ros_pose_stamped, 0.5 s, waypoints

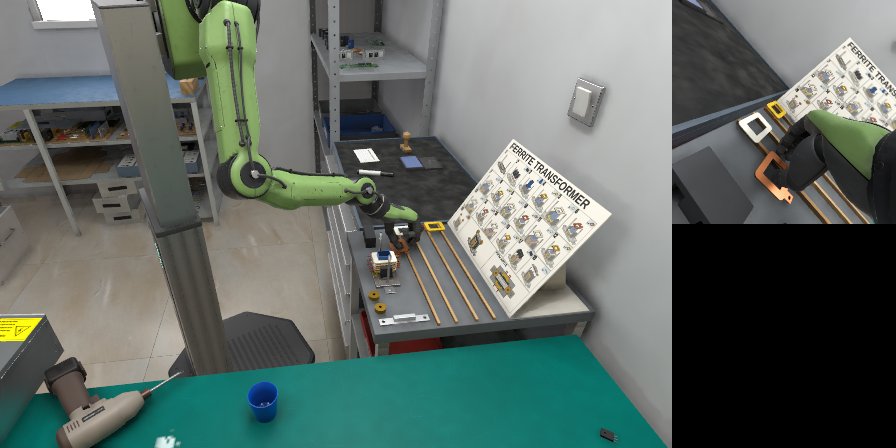R 406 -365 869, 13 -17 -98, 98 -15 16, 22, tips 15 29 124, 24 65 126, 6 66 125, -10 40 66. Base. Camera -209 -1067 1519, 42 73 -54, 86 -50 -1
pose: {position: {x: 0.4065, y: -0.3651, z: 0.8687}, orientation: {x: 0.758, y: 0.643, z: -0.003, w: 0.108}}
gripper: {position: 0.0218}
thumb: {thumb_x: 0.0149, thumb_y: 0.0288, thumb_z: 0.1241}
index: {index_x: 0.0238, index_y: 0.0655, index_z: 0.1255}
middle: {middle_x: 0.0059, middle_y: 0.0657, middle_z: 0.1249}
ring: {ring_x: -0.0098, ring_y: 0.0401, ring_z: 0.0662}
base: {forward: 0.0000, left: 0.0000, turn_left: 0.000}

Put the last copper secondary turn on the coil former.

pose: {position: {x: 0.4030, y: -0.3621, z: 0.8684}, orientation: {x: 0.759, y: 0.643, z: 0.001, w: 0.107}}
gripper: {position: 0.0223}
thumb: {thumb_x: 0.0154, thumb_y: 0.0282, thumb_z: 0.1238}
index: {index_x: 0.0234, index_y: 0.0657, index_z: 0.1252}
middle: {middle_x: 0.0058, middle_y: 0.0659, middle_z: 0.1250}
ring: {ring_x: -0.0095, ring_y: 0.0395, ring_z: 0.0659}
